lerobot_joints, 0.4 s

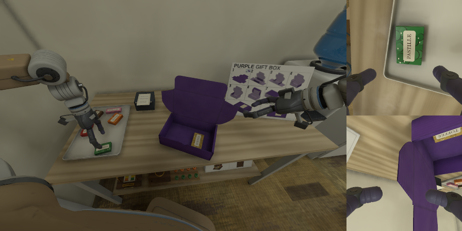R joints 116 43 -106 103 -40 12 11, 505 -131 226, 37 61 -71, -86 52 0, 50, tips 0 -34 132, 0 33 132. L joints 134 74 -133 119 -82 17 -9, 270 424 85, -11 -13 -99, 76 63 -17, 74, tips 0 46 146, 0 -45 146. Torso joints 427. Base. Head 19 45. Camera 105 28 518, 66 23 -71, 33 -94 0
{"right_j1.pos": 115.8, "right_j2.pos": 43.4, "right_j3.pos": -106.0, "right_j4.pos": 102.7, "right_j5.pos": -40.1, "right_j6.pos": 12.3, "right_j7.pos": 10.8, "right_grip.pos": 40, "right_thumb_x.pos": 0.0, "right_thumb_y.pos": -33.9, "right_thumb_z.pos": 131.7, "right_index_x.pos": 0.0, "right_index_y.pos": 32.8, "right_index_z.pos": 131.8, "left_j1.pos": 133.9, "left_j2.pos": 73.9, "left_j3.pos": -133.3, "left_j4.pos": 119.3, "left_j5.pos": -81.7, "left_j6.pos": 17.4, "left_j7.pos": -8.6, "left_grip.pos": 59, "left_thumb_x.pos": 0.0, "left_thumb_y.pos": 45.7, "left_thumb_z.pos": 145.8, "left_index_x.pos": 0.0, "left_index_y.pos": -44.7, "left_index_z.pos": 146.4, "t1.pos": 426.6, "forward.pos": 0.0, "left.pos": 0.0, "turn_left.pos": 0.0, "pan.pos": 19.4, "tilt.pos": 45.0}

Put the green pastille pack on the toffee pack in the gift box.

{"right_j1.pos": 115.8, "right_j2.pos": 43.3, "right_j3.pos": -106.0, "right_j4.pos": 102.7, "right_j5.pos": -40.2, "right_j6.pos": 12.3, "right_j7.pos": 10.8, "right_grip.pos": 40, "right_thumb_x.pos": 0.0, "right_thumb_y.pos": -33.9, "right_thumb_z.pos": 131.8, "right_index_x.pos": 0.0, "right_index_y.pos": 33.4, "right_index_z.pos": 131.8, "left_j1.pos": 136.4, "left_j2.pos": 74.8, "left_j3.pos": -137.2, "left_j4.pos": 116.4, "left_j5.pos": -84.2, "left_j6.pos": 17.3, "left_j7.pos": -16.7, "left_grip.pos": 59, "left_thumb_x.pos": 0.0, "left_thumb_y.pos": 45.6, "left_thumb_z.pos": 145.5, "left_index_x.pos": 0.0, "left_index_y.pos": -45.1, "left_index_z.pos": 146.4, "t1.pos": 426.4, "forward.pos": 0.0, "left.pos": 0.0, "turn_left.pos": 0.0, "pan.pos": 19.2, "tilt.pos": 45.0}
